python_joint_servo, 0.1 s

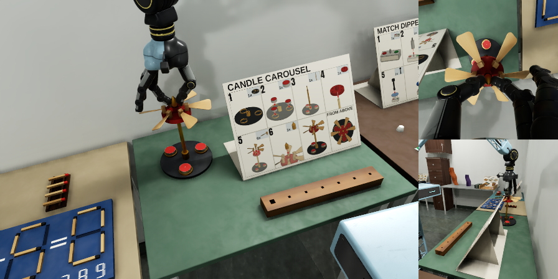R joints -22 41 17 88 -13 51 -38, 684 422 250, 2 4 -100, 16 99 4, 9, tips 0 -18 175, 30 95 176, 0 15 178, -30 94 176. Torso joints 577. Camera -7 419 653, 76 -9 -64, -20 -97 -10
arm.servo_j([-0.382, 0.709, 0.303, 1.539, -0.223, 0.887, -0.657])
arm.gripper.move(0.009)
arm.move_thumb(0.000, -0.018, 0.175)
arm.move_index(0.030, 0.095, 0.176)
arm.move_middle(0.000, 0.015, 0.178)
arm.move_ring(-0.030, 0.094, 0.176)
torso.move(0.577)

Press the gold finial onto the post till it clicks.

arm.servo_j([-0.383, 0.712, 0.302, 1.539, -0.225, 0.886, -0.656])
arm.gripper.move(0.000)
arm.move_thumb(0.000, -0.012, 0.173)
arm.move_middle(0.000, 0.006, 0.175)
arm.move_ring(-0.030, 0.095, 0.176)
